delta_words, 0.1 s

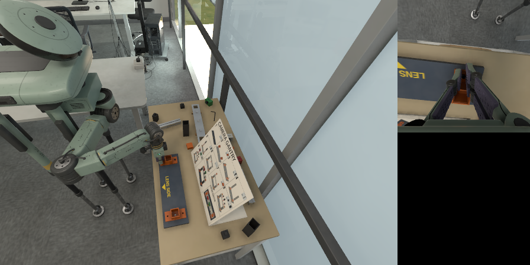R -181 900 563, 0 100 0, -32 0 95, 8. Base. Camera 939, 3 76 65, 100 -4 0

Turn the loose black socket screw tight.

R right 1 away 1 cw 5 open 10 B500500500
